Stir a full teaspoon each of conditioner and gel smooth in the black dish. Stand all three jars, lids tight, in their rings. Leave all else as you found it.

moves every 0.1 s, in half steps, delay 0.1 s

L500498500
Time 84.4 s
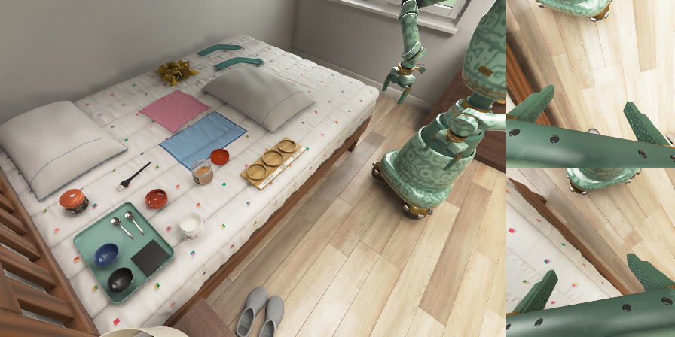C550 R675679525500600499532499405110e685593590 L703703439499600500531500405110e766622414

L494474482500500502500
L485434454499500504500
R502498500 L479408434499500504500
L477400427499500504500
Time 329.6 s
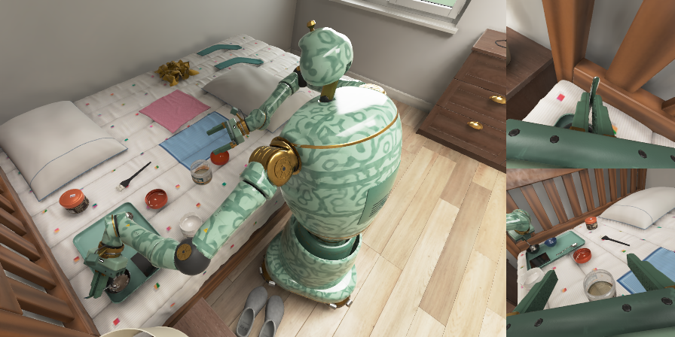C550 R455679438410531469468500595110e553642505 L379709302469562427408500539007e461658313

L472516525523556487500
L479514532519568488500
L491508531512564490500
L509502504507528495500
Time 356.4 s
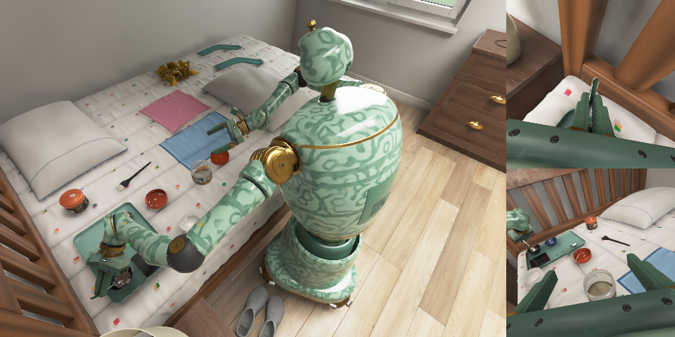C550 R455679438410531469468500595110e553642505 L385710302479566428404499527007e458651311

L529512500521448496500
L523508505519450498500
L509488508498476500500
L492466510475506501500
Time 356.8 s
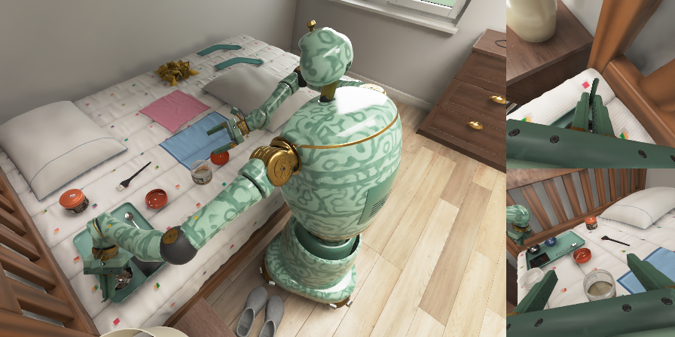C550 R455679438410531470468500595110e553642505 L389712302502574433400499496007e454648315

L483458511463524502500
L481460512463526502500
L488474510475516501500
L495488505490506500500
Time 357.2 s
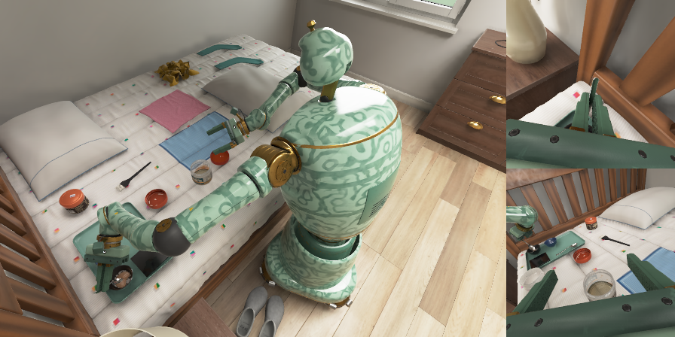C550 R455679438410531470468500595110e553642505 L386704305490555417401499512007e450644319

hold
hold
hold
L502500498
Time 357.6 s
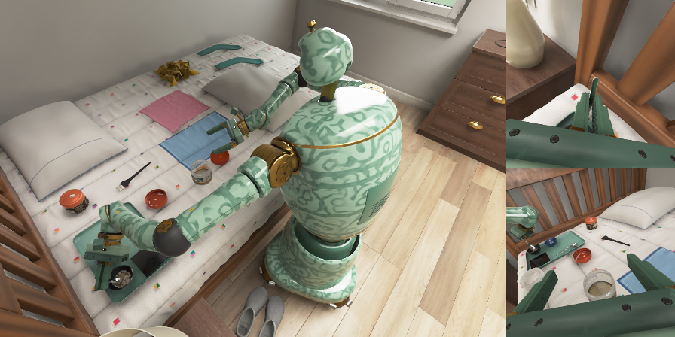C550 R455679438410531469468500595110e553642505 L386703305489553416401500513007e450645319

L502498490508500500500e499480494
L500498492517500498500e505476487
L499498494519500496500
L497496493519500498500
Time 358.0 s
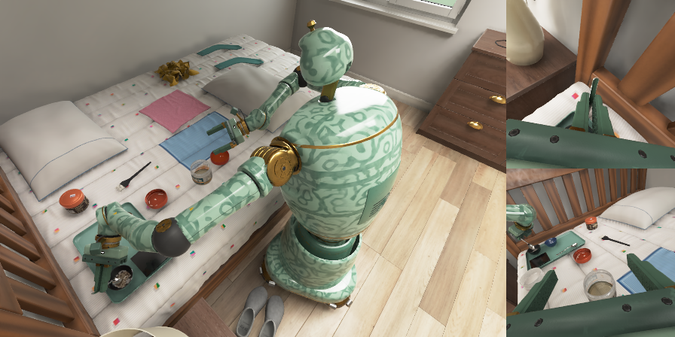C550 R455679438410531469468500595110e553642505 L386703304490560420401500513007e451642318

L499496487521500498500
L501496486519500498500
L501498486527500498500
L498502481544500495500
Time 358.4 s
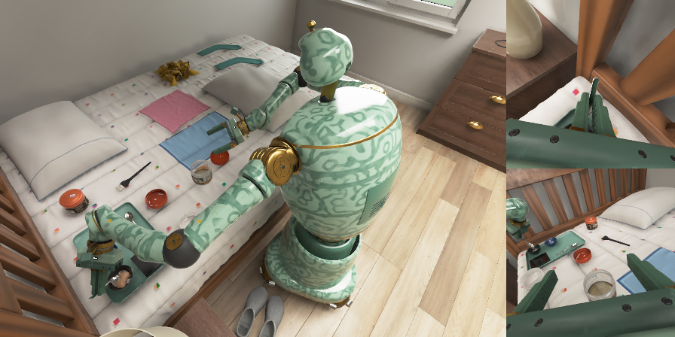C550 R455679438410531469468500595110e553642505 L385703301491574433401500513007e457650313

L499504475559500492500
L498506479565500492500
L499508487553500493500
L499504496527500498500
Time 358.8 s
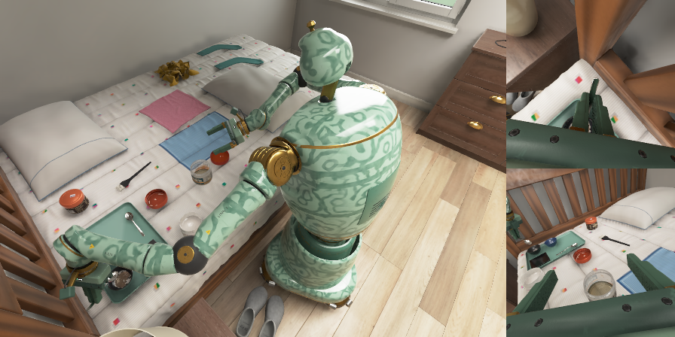C550 R455679438410531469468500595110e553642505 L385704297496594467401500513007e460654311

hold
hold
hold
L497508551507478504500
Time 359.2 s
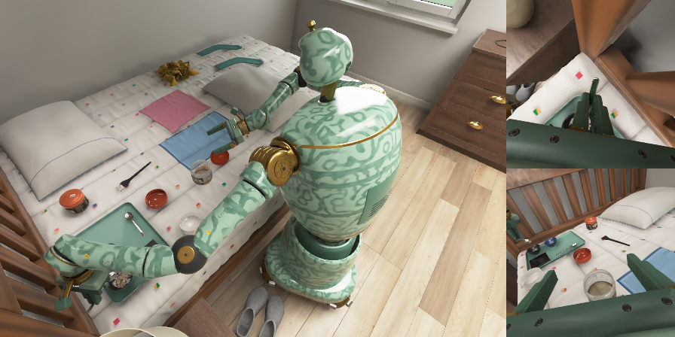C550 R455679438410531469468500595110e553642505 L385704297496596473401500513007e459654312

L493520601515454507500
L489524625519444506500
L491522617521448507500
L496512575515466505500
